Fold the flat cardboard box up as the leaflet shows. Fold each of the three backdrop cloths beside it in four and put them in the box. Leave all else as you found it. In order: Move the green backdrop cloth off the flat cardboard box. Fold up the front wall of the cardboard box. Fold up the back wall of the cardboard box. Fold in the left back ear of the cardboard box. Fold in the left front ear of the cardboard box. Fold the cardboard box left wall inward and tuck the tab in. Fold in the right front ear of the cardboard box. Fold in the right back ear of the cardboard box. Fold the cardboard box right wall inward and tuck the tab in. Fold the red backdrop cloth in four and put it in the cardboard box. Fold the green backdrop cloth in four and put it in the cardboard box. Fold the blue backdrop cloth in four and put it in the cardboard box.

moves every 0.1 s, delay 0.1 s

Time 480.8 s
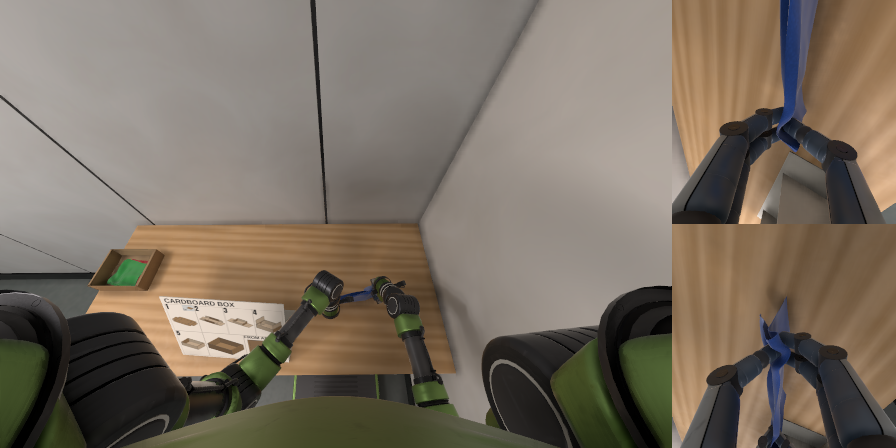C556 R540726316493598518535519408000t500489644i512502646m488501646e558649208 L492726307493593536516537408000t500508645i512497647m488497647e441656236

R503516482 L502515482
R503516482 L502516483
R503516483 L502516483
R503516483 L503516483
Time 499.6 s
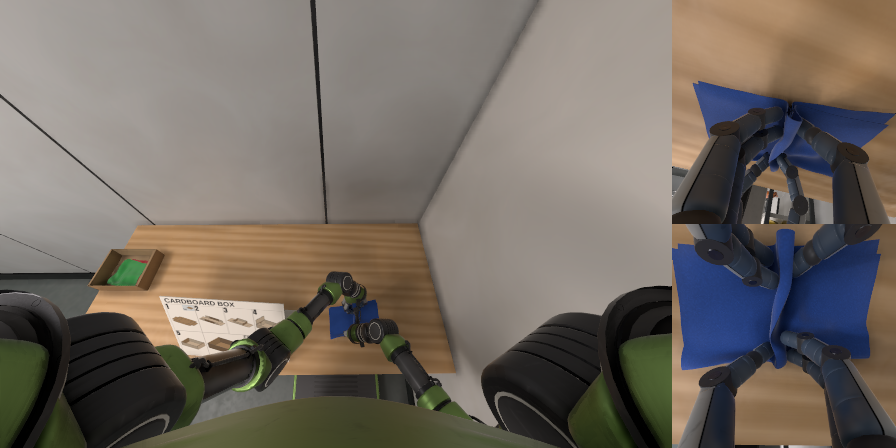C556 R522749287504597524598491520006t500483645i512503647m488508646e571649211 L518749308496597476598509520007t500517645i512491646m488494647e456654256

Rt500505500m500495500 Lt500496501i500504501m500505500
Rt500505500m500498500 Lt500496500
Rt500506500m500501500 L498503499t500495500i500499501
R500503499t500504500 Lt500493499
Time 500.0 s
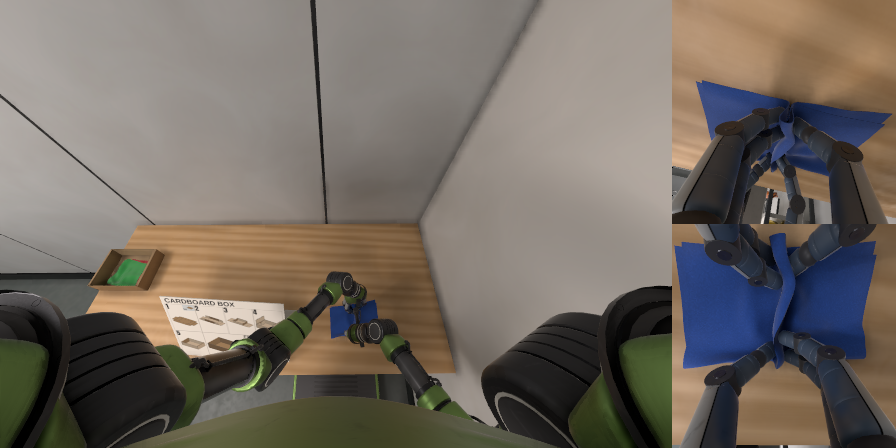C556 R522749287504597524598491520001t500487646i512503648m488507647e571649212 L518749308496597477598509520001t500513646i512494647m488497648e456654257

Rt500505498i500494497m500496499 Lt500498499i500501500
R501503499t500509495i500491495m500491497 Lt500494498i500505499m500507497
R501502499t500512494i500488494m500489496 L498502499t500490495i500508497m500510495
R500496498500501500500 L498496499500501500500t500487494i500509496m500512494
R500488498 L499489499500502500500
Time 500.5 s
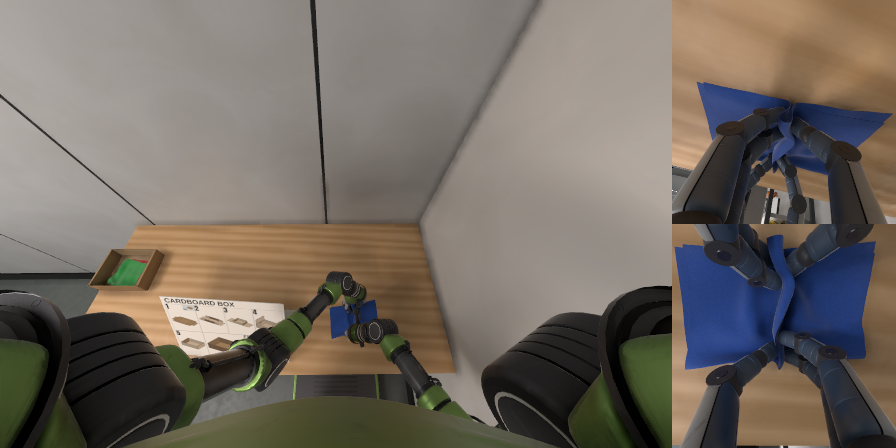C556 R522749287504597524598491520000t500488645i512503648m488504646e571649211 L518749307496597476598509520000t500513646i512495646m488497648e456654256

R500477498500502501500 L499477499500502499500
R500467498500502502500t500510496i500490495m500493497 L500466499500502498500t500488495
R499461498499503502500t500507498i500492497m500496499 L500460500500502498500
R499459498499503502500t500506498i500493497 L500458500500502498500
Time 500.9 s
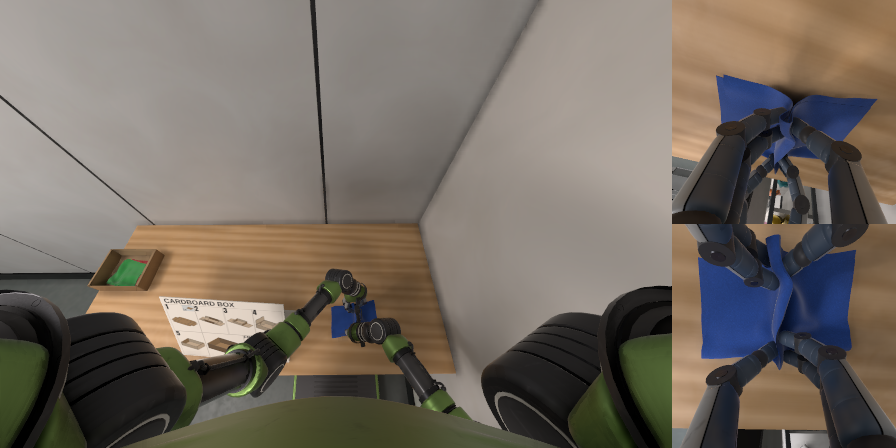C556 R522740286503597523598493518000t500487646i512503648m488504646e572647207 L518740307497597476598507518000t500512646i512496646m488497648e453655252

R499458500500502502500t500507497i500492496m500495498 L500458501500502498500
R499459502500502502500t500509496i500491496m500494497 L499458502500502498500
R498459504500502502500t500510496i500490496m500493497 L499458505500502498500
R498459506500502502500i500490495m500492496 L499459507499502498500
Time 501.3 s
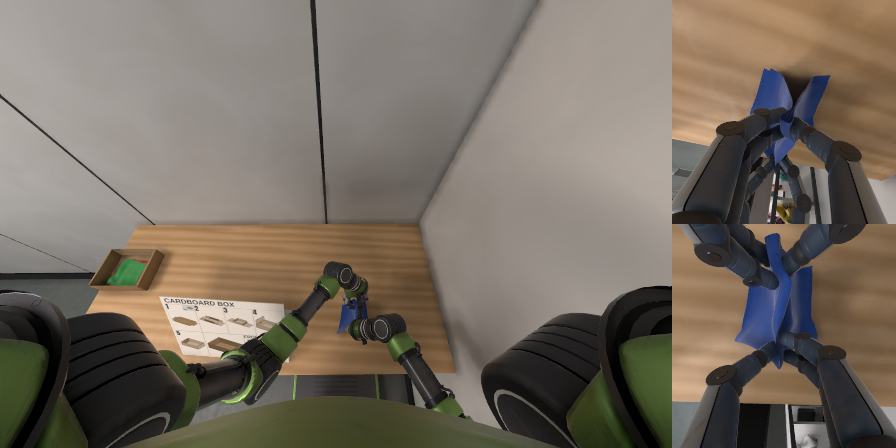C556 R521727287501597523599495515000t500487645i512503648m488504647e573645203 L518727308499597477599505515000t500512646i512496646m488497648e451655250

R497460509500502502500m500493497 L499460511499503498500
R496462513500503502500t500511496 L498461514499503498500
R493466519500503502500t500510496 L496464520500503498500
R491470524500503501500t500508497i500491496m500494498 L494469525500503499500
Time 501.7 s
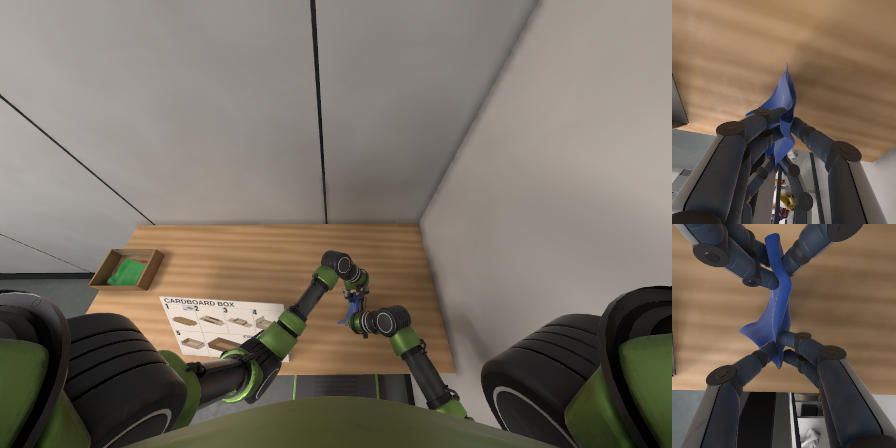C556 R520714291499597523599498512000t500488646i512503648m488504647e572645202 L517714312501597476599502512000t500512646i512496646m488497648e451655252

R489474529500503501500i500492497m500495498 L492474530500503499500
R487478531500503501500t500506498i500493497m500496498 L491477533500504499500
R486481533500504501500 L489481535500504499500
R485483534 L487483536
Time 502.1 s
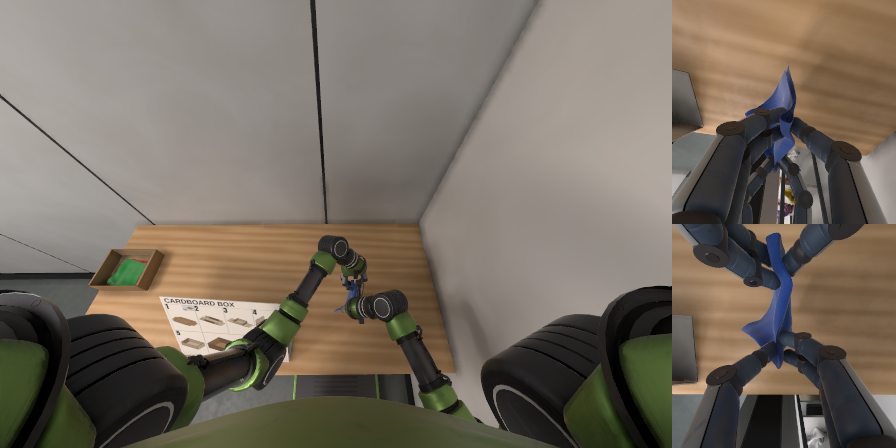C556 R517706301499597523600499509000t500487646i512503648m488504647e568649210 L515706322501597476600501508000t500512646i512496646m488497648e454654258

R483486535500503500500 L486486535500503500500
R482489535500503500500 L484488535500503500500
R479492534500503500500t500507497 L482492535500503500500
R477494533500503500500t500506498 L480494534500503500500t500489495i500507497m500511495
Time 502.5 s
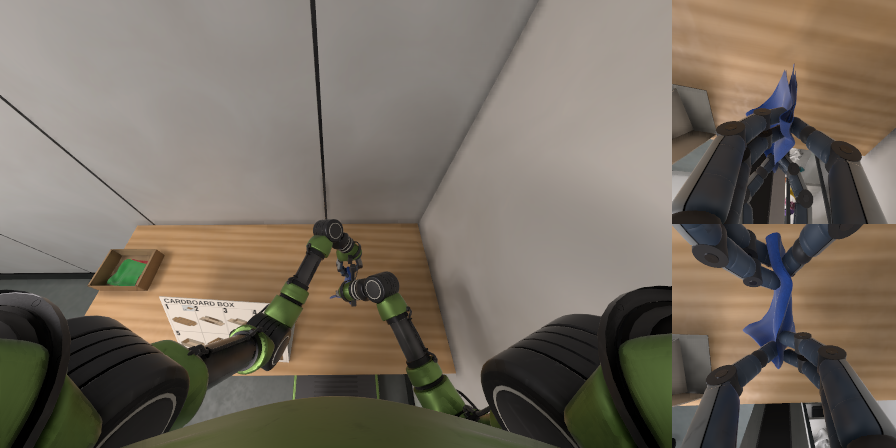C556 R511703312500597523600499505000t500487646i512503648m488504647e564653222 L510703333500597476600501505000t500512646i512496646m488497648e456651267

R475496531t500507497 L477496533t500492497i500505498m500509496
R473497530500502500500t500508497i500491496m500494498 L475496531500502500500t500491497
R471497529t500509496m500494497 L473497529500502500500t500490496i500506498m500510496
R470497528501502500500t500510496i500490495m500493497 L472497528501502500500t500489495i500507497m500511495
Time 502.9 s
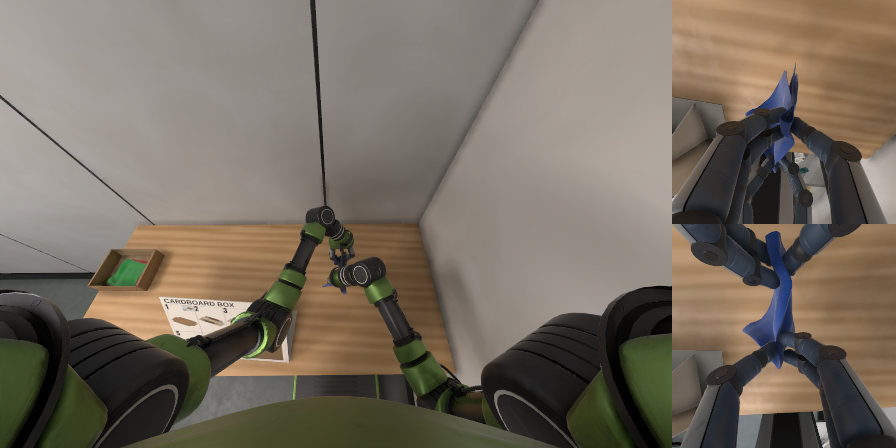C556 R504702321500597523600499503000t500487646i512503648m488504647e560655230 L503702343500597476600501503000t500513646i512495646m488496648e456649273

R469498526t500511495i500489494m500492496 L470498527501502500500t500488495i500508497m500512495
R467498525501502501500t500512495i500488494 L469497525m500512494
R466498522 L467498523
R464498520 L466498521500501500500
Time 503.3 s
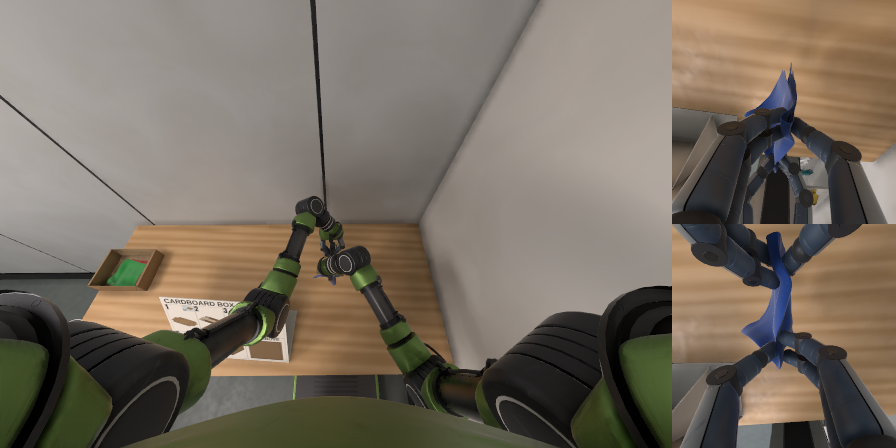C556 R493701331501597523600499500000t500488645i512503648m488504646e553656244 L492701352500597476600500501000t500512646i512496646m488496648e454646281

R463498517 L464498518
R461499514500501500500 L462498515
R460499510 L461499511
R459499507 L460499508
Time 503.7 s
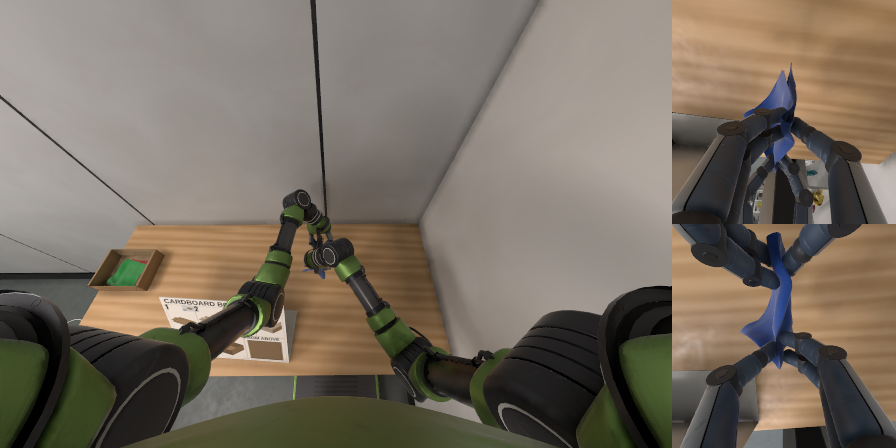C556 R482701336501597523600499500000t500488645i512503648m488504646e549655251 L482701357500597476600500500000t500512646i512496646m488496648e452645284

R459500504 L460498505
R460500503 L460498504
R466500501 L466498502
R473499500 L473499501
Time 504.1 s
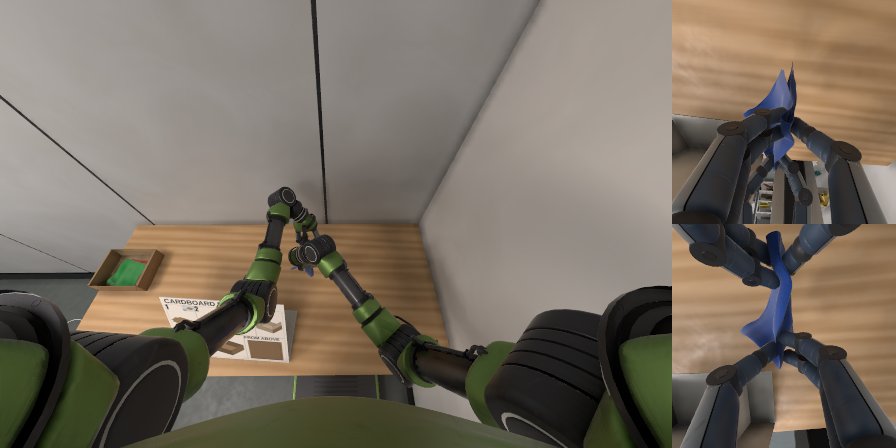C556 R468701338501597523600499499000t500488645i512503648m488504646e540653259 L468701359500597476600500500000t500512646i512496646m488496648e447644286

R483499499 L484499500
R492500498 L492499499
hold
hold
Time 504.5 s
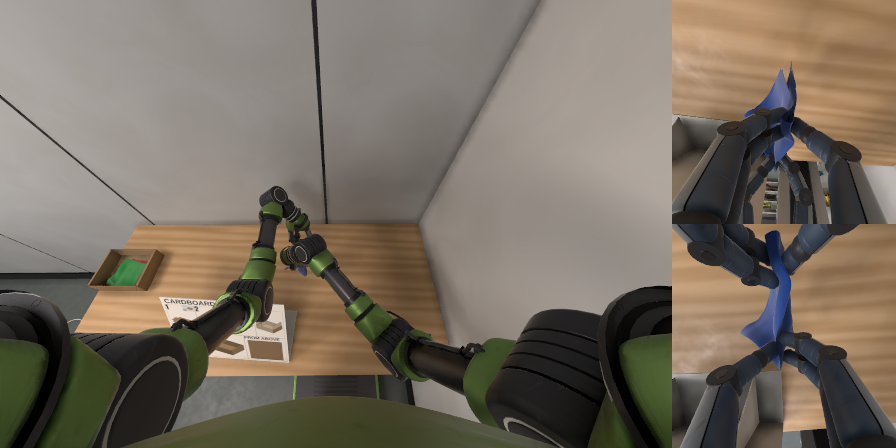C556 R464701339501597523600499499000t500488645i512503648m488504646e538652260 L464701360500597476600500500000t500512646i512496646m488496648e445644286

hold
hold
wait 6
B500501500
B500504500
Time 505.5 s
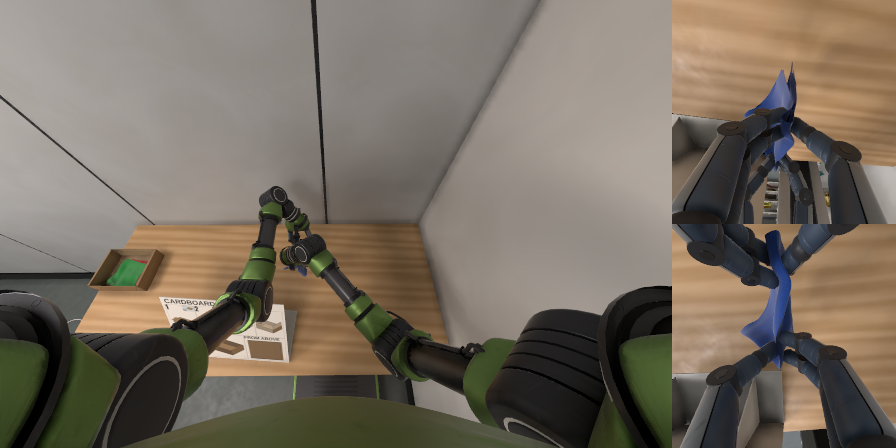C556 R464701339501597523600499499000t500488645i512503648m488504646e538652261 L463701360500597476600500500000t500512646i512496646m488496648e445644286

B500509500
B500515499
L499500499500500500500 B500520499
B500525500
